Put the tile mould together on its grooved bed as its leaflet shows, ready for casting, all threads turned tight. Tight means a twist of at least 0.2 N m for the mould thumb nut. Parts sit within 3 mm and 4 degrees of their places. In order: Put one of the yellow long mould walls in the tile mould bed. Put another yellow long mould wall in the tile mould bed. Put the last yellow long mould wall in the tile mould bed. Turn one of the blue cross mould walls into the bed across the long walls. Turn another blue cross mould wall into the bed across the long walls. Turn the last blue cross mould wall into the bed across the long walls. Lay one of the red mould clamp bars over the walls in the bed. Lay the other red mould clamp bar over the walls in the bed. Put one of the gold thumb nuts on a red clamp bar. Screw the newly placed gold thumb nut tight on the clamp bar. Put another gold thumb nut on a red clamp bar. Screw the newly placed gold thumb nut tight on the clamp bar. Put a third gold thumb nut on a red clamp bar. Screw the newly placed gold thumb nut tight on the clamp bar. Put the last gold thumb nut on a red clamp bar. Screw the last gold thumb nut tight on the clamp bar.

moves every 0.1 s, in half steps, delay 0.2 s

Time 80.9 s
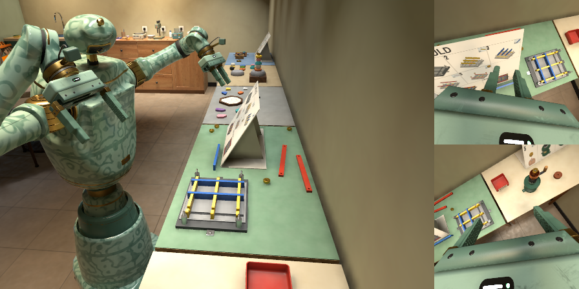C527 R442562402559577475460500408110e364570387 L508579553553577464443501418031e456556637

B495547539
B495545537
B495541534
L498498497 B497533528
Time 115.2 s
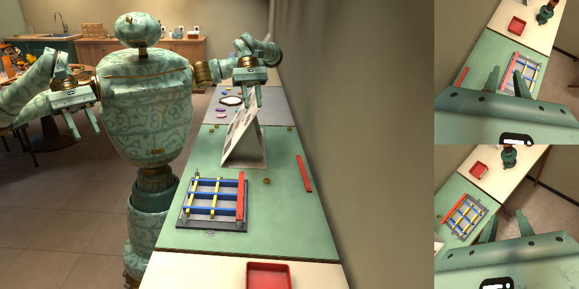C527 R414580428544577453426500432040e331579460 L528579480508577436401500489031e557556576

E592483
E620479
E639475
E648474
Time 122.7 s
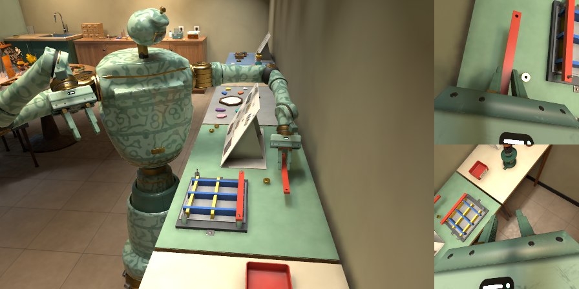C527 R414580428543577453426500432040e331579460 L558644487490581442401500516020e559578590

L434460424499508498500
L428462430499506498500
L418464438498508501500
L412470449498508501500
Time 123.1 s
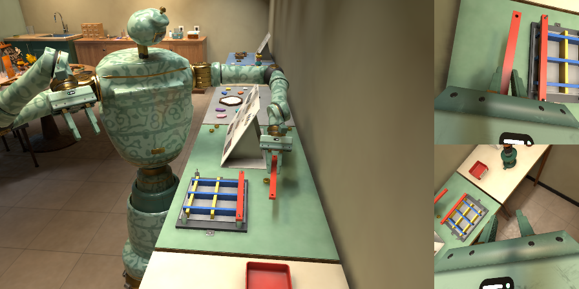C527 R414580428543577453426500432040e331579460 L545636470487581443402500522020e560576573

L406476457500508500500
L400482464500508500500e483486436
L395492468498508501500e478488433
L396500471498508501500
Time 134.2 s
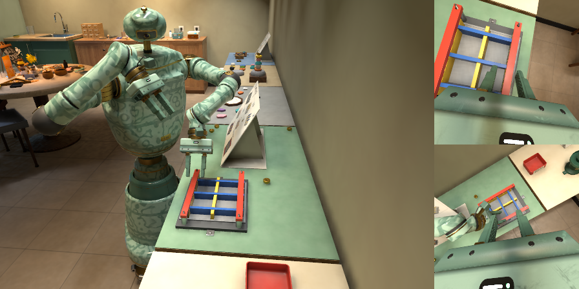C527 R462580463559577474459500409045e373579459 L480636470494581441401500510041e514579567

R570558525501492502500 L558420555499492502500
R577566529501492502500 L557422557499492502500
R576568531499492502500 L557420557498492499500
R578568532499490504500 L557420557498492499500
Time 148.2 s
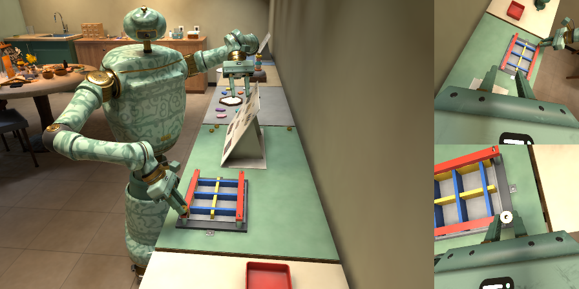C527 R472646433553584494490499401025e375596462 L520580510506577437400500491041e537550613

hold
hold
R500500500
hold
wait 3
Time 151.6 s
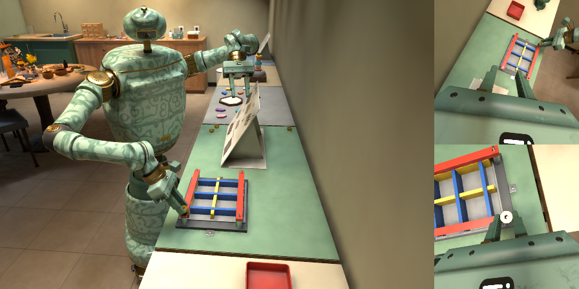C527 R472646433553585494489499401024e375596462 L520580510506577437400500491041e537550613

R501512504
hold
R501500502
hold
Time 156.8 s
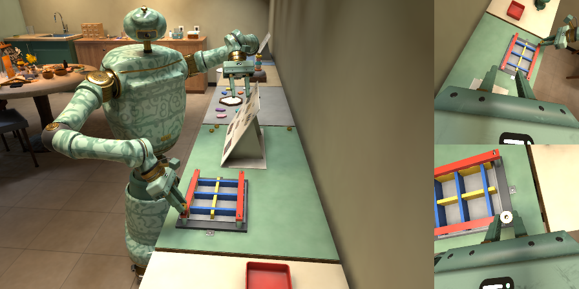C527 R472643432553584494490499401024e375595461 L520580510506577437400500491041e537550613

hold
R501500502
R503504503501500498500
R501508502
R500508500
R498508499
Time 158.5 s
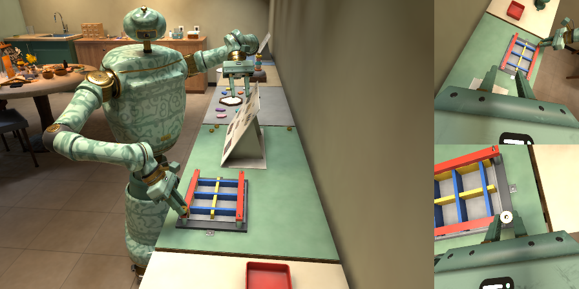C527 R472646433554584494490499401024e375596462 L520580510506577437400500491041e537550613

R502494501
R502488501
R502482501
R502476501
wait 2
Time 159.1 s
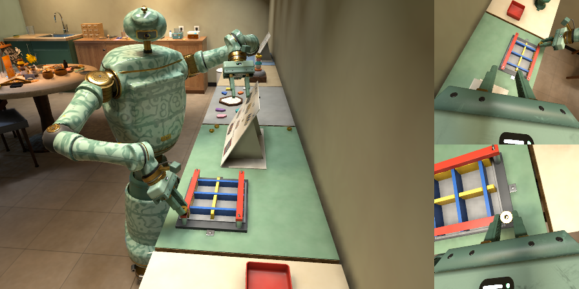C527 R472646433553585494490500401025e375596461 L520580509506577437400500491041e537550613

hold
hold
hold
hold
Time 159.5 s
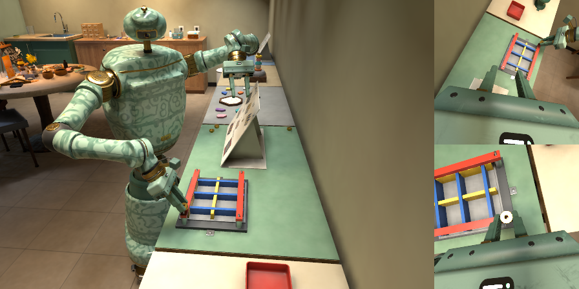C527 R472643433554584494490499401024e375595461 L520580510506577437400500491041e537550613

hold
hold
R498500501
R497500503499500502500
R497504503
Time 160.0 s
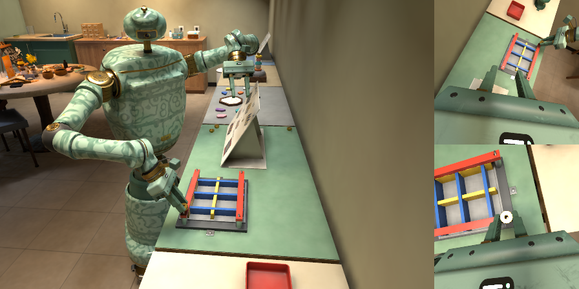C527 R472643433554584494490500401024e375595461 L520580510506577437400500491041e537550613

R498506501
R498508499
R498508499
R499510502
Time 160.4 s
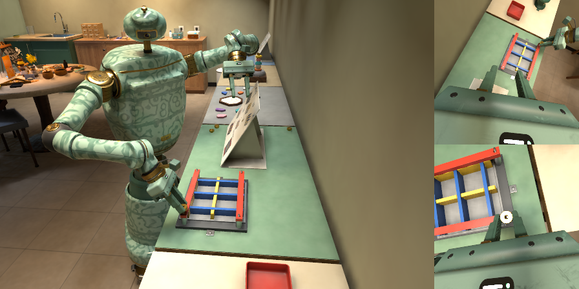C527 R472645433553585494490499401024e375595461 L520580510506577437400500491041e537550613

R499510502
R498510501
R498512501
R498514501
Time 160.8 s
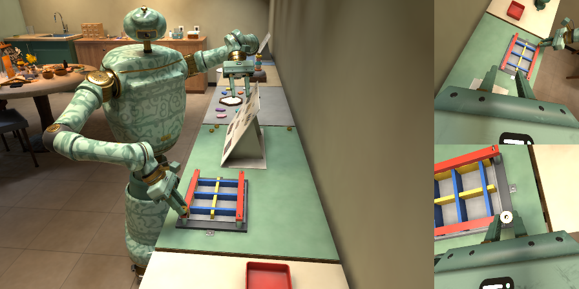C527 R472646433554584494490499401024e375596462 L520580510506577437400500491041e537550613

R498500501
hold
hold
hold
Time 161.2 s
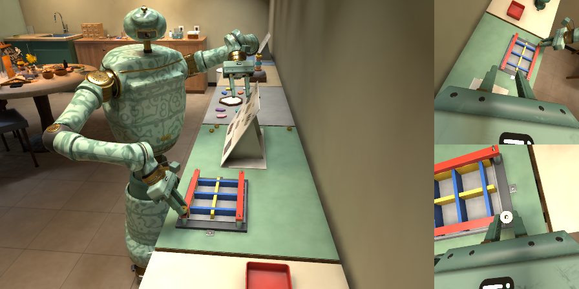C527 R472646433554584494490499401024e375596462 L520580510506577437400500491041e537550613

hold
hold
R498498501
R498494501
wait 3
R498492501502500501511
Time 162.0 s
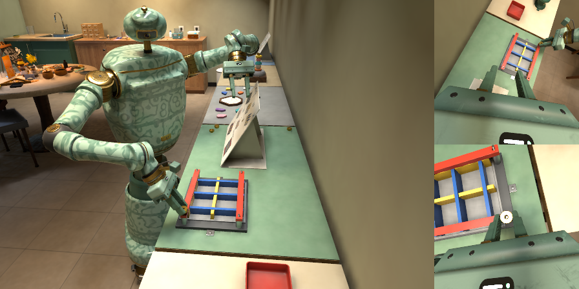C527 R472646433553584494490499401024e375596462 L520580510506577437400500491041e537550613

R498494501501500502500
R499498502501500513500
R499500502502500523500
R501500502504500530500
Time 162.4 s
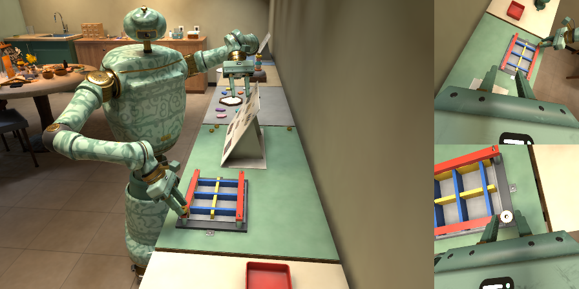C527 R471645433553585494490500401035e375595461 L520580510506577437400500491041e537550613

R499500502504500530500
R499500502502500530500
R498502501502500530500
R498502501502500532500
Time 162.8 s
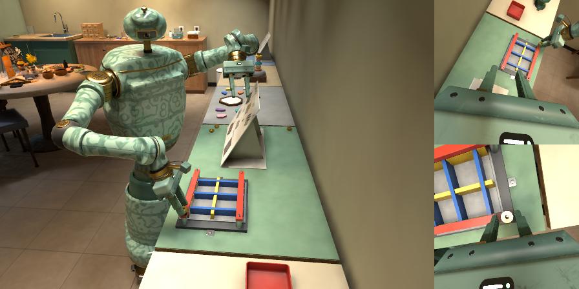C527 R472646433535594496490500401035e385592460 L520580510506577437400500491041e537550613

R499502502502500532500
R500504500504500530500
R500504500503500528500
R499500502502500517500
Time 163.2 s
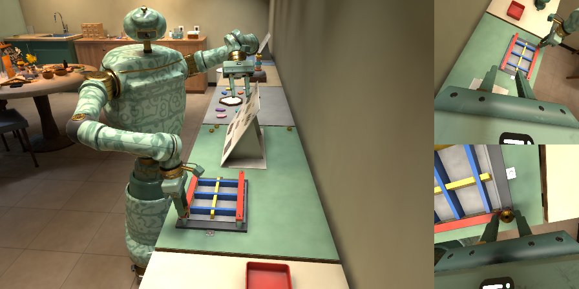C527 R471646433512599498490499401035e397587461 L520580510506577437400500491041e537550613

hold
hold
hold
hold
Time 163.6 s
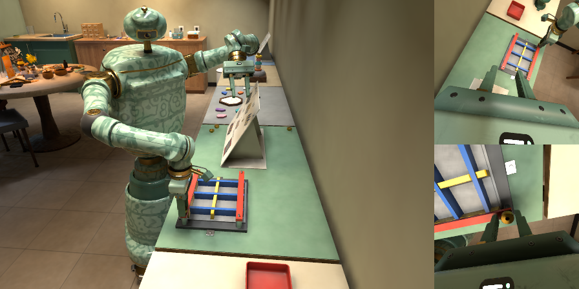C527 R471647433499600500490500401035e406585462 L520580510506577437400500491041e537550613

hold
hold
hold
hold
R499500502499524502483
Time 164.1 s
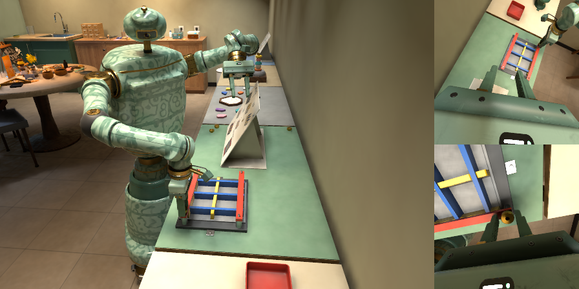C527 R471647433499600500490500401035e406585462 L520580510506577437400500491041e537550613

R499500502499550502500
R501498504500572500500
R501498504500590500500
R501498504500600500493
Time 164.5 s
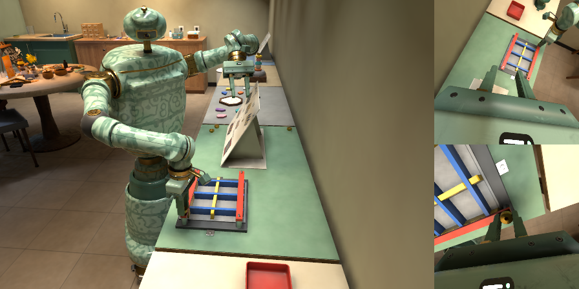C527 R471647433498600500465499406025e406585463 L520580510506577437400500491041e537550613

R501498504500602500504
R499498504500602500500
R499498504500600500500
R499498504500600500500
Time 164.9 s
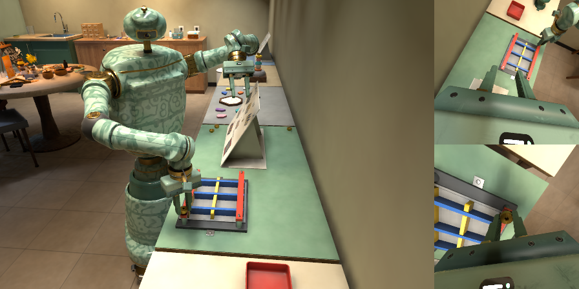C527 R471647433498600500411499455025e406587463 L520580510506577437400500491041e537550613

R499498504500602500500
R499498504500600500500e503520505
R499498504500600500500
R499498504500602500500e502504501
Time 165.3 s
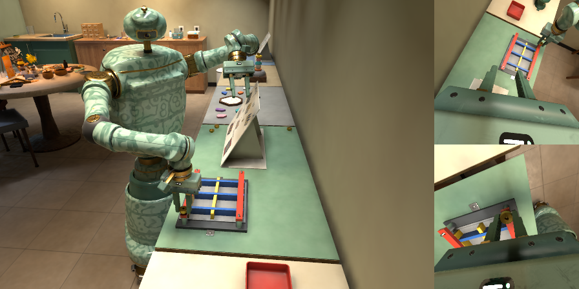C527 R471647433499600500404499529025e406589463 L520580510506577437400500491041e537550613

R499498504500602500500
R497498503500600500500e499498498
R497498503500600500500
R497498503500602500500e500500500
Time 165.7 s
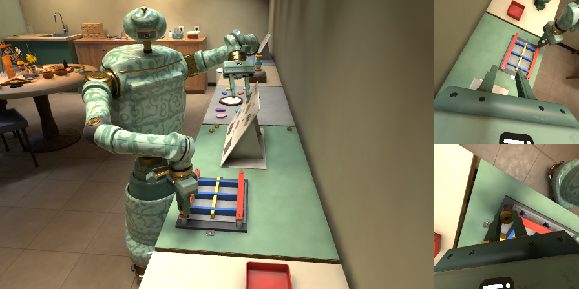C527 R471647433499600499451500587025e406592464 L520580510506577437400500491041e537550613

R496498505500598500500
R496498505500582500500
R496498505502558501510
R496498505502518501500
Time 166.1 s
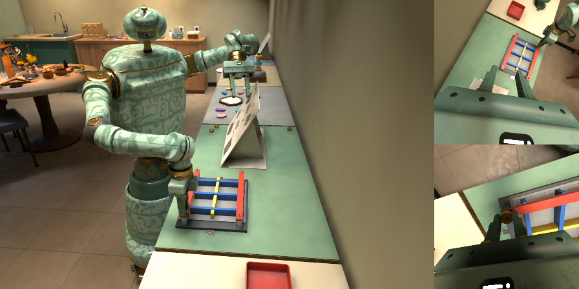C527 R472647433499600499522501598025e406592464 L520580509506577437400500491041e537550613

R499498504500476500500
R500500500500436500500
R500500500500406500500
R499498502500396500500
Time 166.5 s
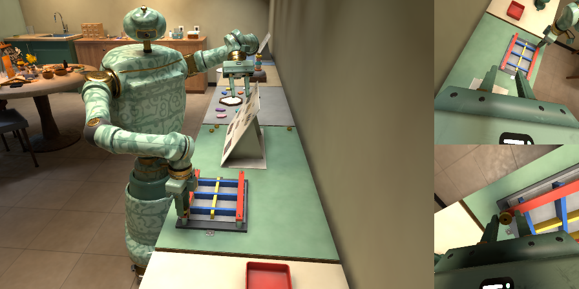C527 R471647433499600500524501597035e406592464 L520580510506577437400500491041e537550613

R499498502500394500500
R498498499500394500500
R498498499500394500500
R499498502500394500500
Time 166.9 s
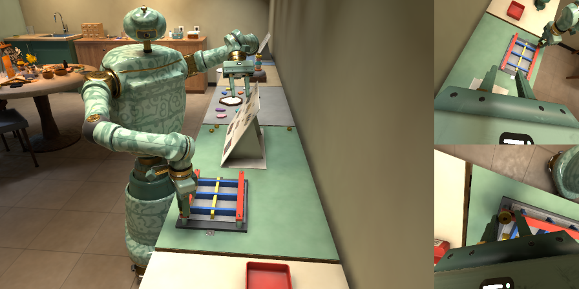C527 R471647433499600500447500585035e406589463 L520580510506577437400500491041e537550613

R501498502500394500500
R500498500500396500500
R500498500502394501500
R500498500502394501500
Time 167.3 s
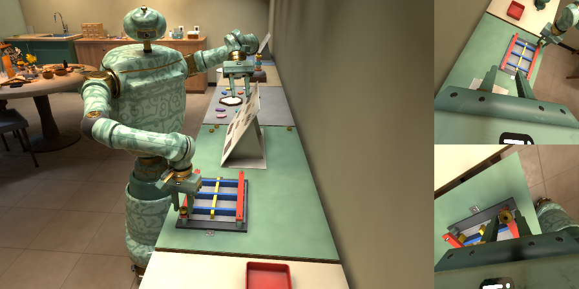C527 R471647433498600499402499521035e406586463 L520580510506577437400500491041e537550613

R499498502501394498500
R498498501501394498500
R498498501500394500500
R500498500500394500500
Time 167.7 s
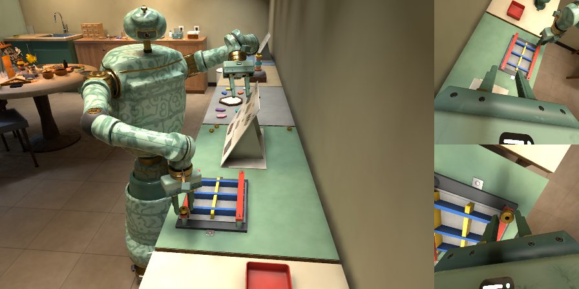C527 R471647433499600500418499443035e406584462 L520580510506577437400500491041e537550613

R502500501500394500500
R500498500500396500500
R499498502500394500500
R498500501502394501500
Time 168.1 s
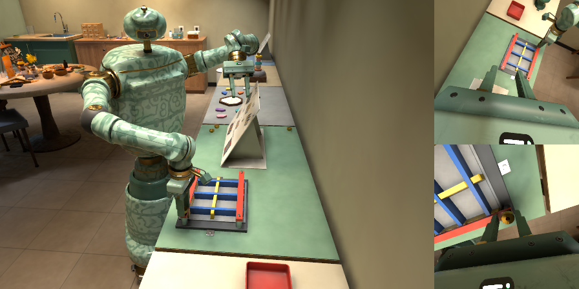C527 R471647433498600499484499401035e407581462 L520580510506577437400500491041e537550613

R500498500502394501500
R500498500501394498500
R499498502501398498500
R498498501500414500500
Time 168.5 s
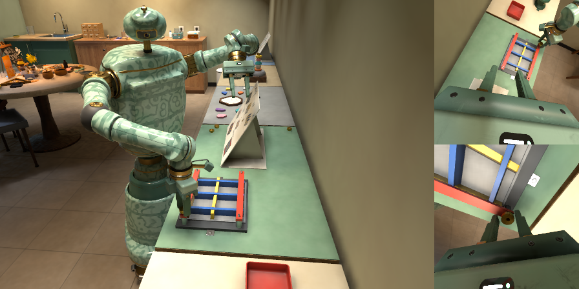C527 R471647433498600500561501421035e407579462 L520580510506577437400500491041e537550613

R500498500500440500484
R500500500500490500500
R498500501502540501500
R498500501500576500500
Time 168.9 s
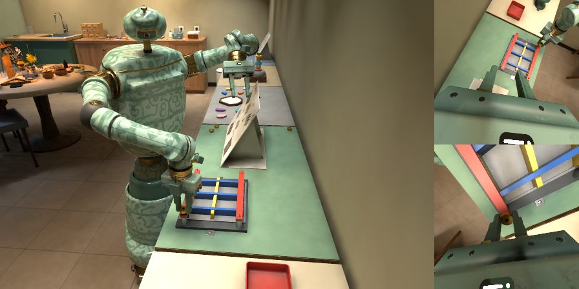C527 R471647433499600499593501464025e407578462 L520580510506577437400500491041e537550613

R498500501499596502493
R497500503500604500504
R497500503500606500500e496516499
R495498503502608501500
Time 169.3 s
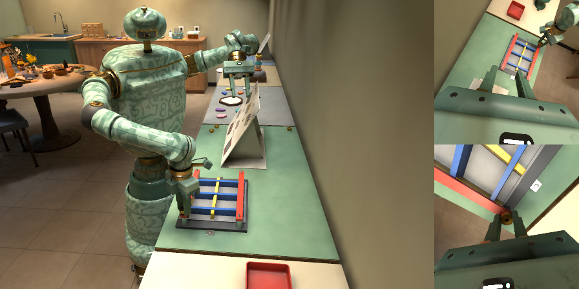C527 R472647433499600499558500418025e407579462 L520580510506577437400500491041e537550613

R495498505502608501500
R495498505502608501500
R494498507502606501500
R496498507501606502500
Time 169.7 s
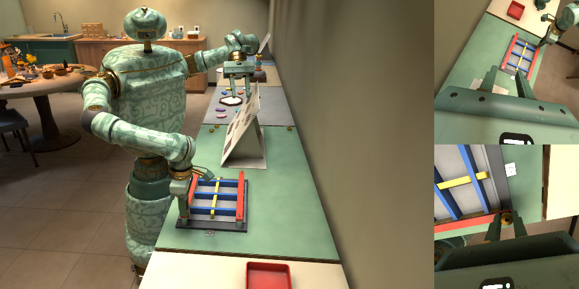C527 R472647432499600499481499402025e406581462 L520580509506577437400500491041e537550613

R495498509501606502500
R495498509502606501500
R495498509502606501500
R495498509502606501500
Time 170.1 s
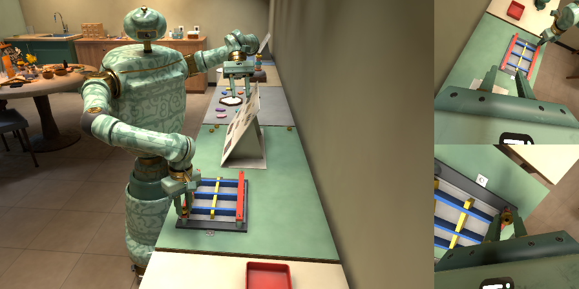C527 R472647432499600499417499445025e406583462 L520580509506577437400500491041e537550613

R497498510502606501500
R497498510502606501500
R499498510502606501500
R499498510502606501500
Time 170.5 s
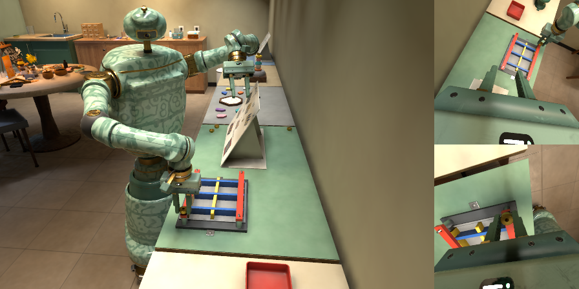C527 R471647432499600499402499522025e406585462 L520580509506577437400500491041e537550613

R502498509502606499500
R502498509501606498500e501522502
R502498509500606500500
R502498507501606498500
